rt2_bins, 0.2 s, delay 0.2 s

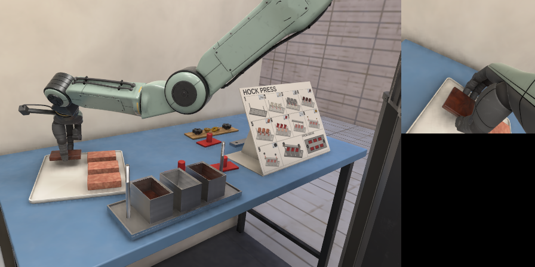R 794 6 47, 2 -1 -100, 63 -77 2, 47, tips 20 21 148, 31 88 150, 8 88 150, -13 50 70. Base. Camera 90 681 448, 33 -88 -33, -93 -37 6

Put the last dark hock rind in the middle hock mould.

0 110 128 144 128 128 128 184 128 128 128 128 128 128 128 128 128 128 129 127 128 128 128
